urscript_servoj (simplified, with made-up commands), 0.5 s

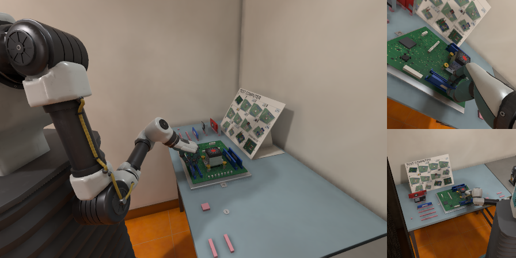R joints -13 9 113 -29 -83 68, 325 -371 60, 3 -7 -100, 42 -91 7, 2, tips 13 38 124, 23 55 125, 6 55 125, -11 43 56, -22 42 51. Torso joints 424. Base. Camera -312 -517 510, 90 17 -41, 17 -98 -6
servoj([-0.2331, 0.1596, 1.9675, -0.5105, -1.4531, 1.1890])
rq_move(251)
set_thumb([0.013, 0.038, 0.124])
set_index([0.023, 0.055, 0.125])
set_middle([0.006, 0.055, 0.125])
set_ring([-0.011, 0.043, 0.056])
set_little([-0.022, 0.042, 0.051])
set_torso([0.424])
set_base([0.000, 0.000, 0.0000])

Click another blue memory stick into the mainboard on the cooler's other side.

servoj([-0.2328, 0.1593, 1.9820, -0.5055, -1.4686, 1.1798])
rq_move(255)
set_thumb([0.016, 0.054, 0.118])
set_index([0.021, 0.046, 0.121])
set_middle([0.005, 0.048, 0.122])
set_little([-0.021, 0.041, 0.051])
set_base([0.000, 0.000, -0.0001])
